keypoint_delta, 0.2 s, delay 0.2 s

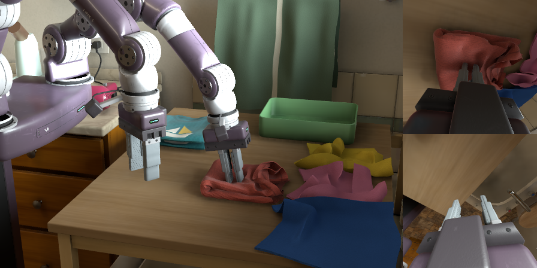R -113 443 1025, 0 100 0, 56 0 -83, 49. L 70 549 1222, 18 98 -6, 94 -19 -27, 13. Base. Camera 1383, 0 34 94, 100 1 0

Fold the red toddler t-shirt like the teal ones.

R500500500 L470501509485506505475501508 B500500500
